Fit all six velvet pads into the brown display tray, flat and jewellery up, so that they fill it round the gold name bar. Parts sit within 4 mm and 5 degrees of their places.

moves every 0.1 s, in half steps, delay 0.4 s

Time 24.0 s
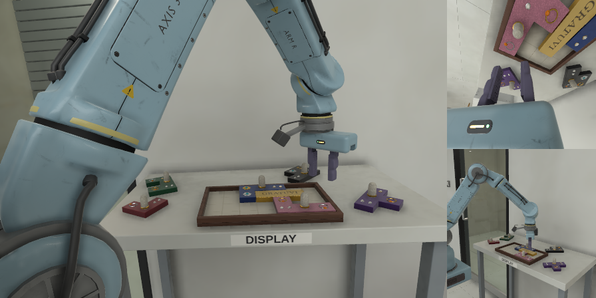C513 R550552387500600500439500579033e499454340

R559518518500508498500
R532522511e528530507
R512520504
R504514500
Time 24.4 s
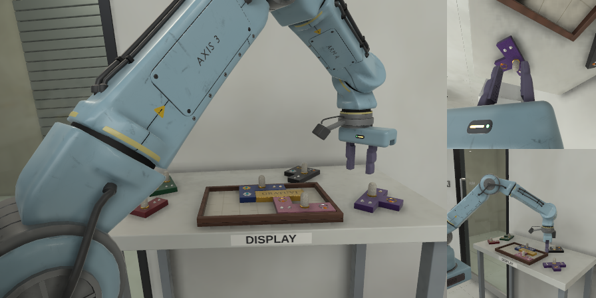C513 R573553394499600500447500585033e513467348

hold
R498502500
hold
hold
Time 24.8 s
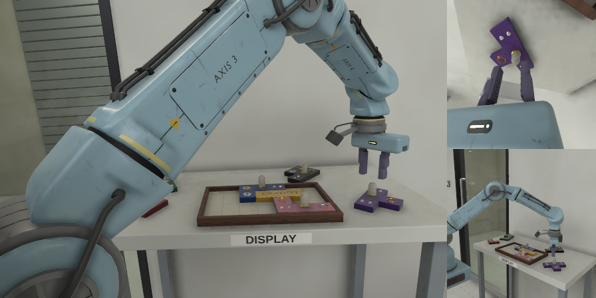C513 R580557396500600500449500586033e520475350

hold
R506504500
R510512502
R512524502
R510530502
R508532500
